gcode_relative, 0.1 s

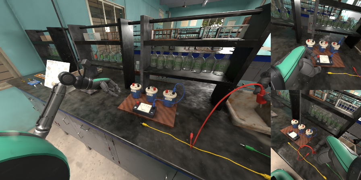R 401 -159 359, -8 33 -94, 97 24 0, 0, tips 16 36 124, 18 58 126, 7 45 63, -10 43 56, -22 41 51. L 433 297 222, 17 -69 -70, -97 -25 0, 16, tips 15 -25 124, 15 -69 126, 6 -44 74, -10 -40 66, -22 -39 60. Base. Head 25 28. Camera 119 39 485, 76 37 -53, 42 -91 -3

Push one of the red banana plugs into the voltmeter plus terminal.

T1 G91 G1 X11.0 Y18.8 Z-9.7 A0.7 B0.3 C0.1 S0.2
